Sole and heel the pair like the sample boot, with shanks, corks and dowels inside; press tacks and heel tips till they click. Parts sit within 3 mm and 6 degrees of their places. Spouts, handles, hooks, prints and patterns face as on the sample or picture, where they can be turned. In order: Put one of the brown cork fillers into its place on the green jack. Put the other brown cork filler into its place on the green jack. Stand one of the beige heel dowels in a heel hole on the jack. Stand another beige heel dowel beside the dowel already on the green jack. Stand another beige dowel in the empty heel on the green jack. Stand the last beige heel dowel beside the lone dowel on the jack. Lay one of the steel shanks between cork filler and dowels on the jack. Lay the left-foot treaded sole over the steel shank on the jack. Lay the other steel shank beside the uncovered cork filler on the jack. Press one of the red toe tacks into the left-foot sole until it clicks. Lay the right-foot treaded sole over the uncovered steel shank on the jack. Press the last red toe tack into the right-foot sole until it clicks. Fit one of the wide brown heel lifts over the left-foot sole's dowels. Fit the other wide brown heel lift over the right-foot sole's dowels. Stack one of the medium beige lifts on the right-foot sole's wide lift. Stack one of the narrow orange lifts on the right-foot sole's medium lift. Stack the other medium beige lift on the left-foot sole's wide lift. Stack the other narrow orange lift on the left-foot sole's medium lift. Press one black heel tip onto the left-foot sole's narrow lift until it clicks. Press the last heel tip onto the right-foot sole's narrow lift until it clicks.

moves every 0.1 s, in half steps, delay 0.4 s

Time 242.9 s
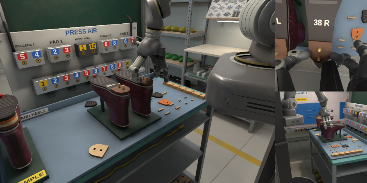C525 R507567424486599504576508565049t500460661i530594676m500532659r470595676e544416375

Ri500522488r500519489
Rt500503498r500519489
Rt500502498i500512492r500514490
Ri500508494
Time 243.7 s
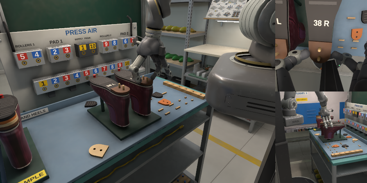C525 R507567424486599504576508565056t500459664i530616664m500538666r470617663e545416375

R487458485500476498500i500503498
R477462473499456496500i500502498r500502498
R467472463499438496500
R460482457501428496500
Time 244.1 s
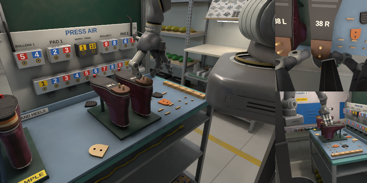C525 R507561424486599503574508566055t500460663i530622659m500538666r470622659e549414373

R460490455501426496500i500501499r500503497
R460496455500424498500
R461502453498424498500
R459504453500426498500
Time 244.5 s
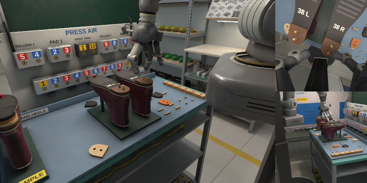C525 R501553417488599499544506590055t500460663i530624657m500538666r470622659e556412371

R458508455500426498500
R462514455500424498500
R462520455502424500500
R462526455502426500500
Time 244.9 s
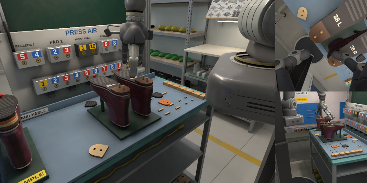C525 R492553407493600494487505599055t500460663i530624657m500538666r470622659e552412370

R464534456502426500500
R466540458502426500500
R467544461502426500500
R467548461502426502500
